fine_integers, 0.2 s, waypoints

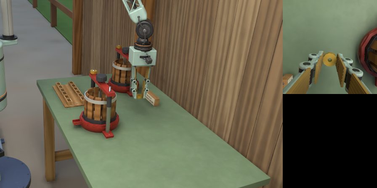R 657 532 151, 1 1 -100, -53 -84 -2, 33. Base. Camera 1622 -680 832, -57 72 -40, 76 65 9
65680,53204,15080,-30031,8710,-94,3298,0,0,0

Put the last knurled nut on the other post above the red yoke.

65811,50312,17650,-31168,3840,-19,0,5,-9,0
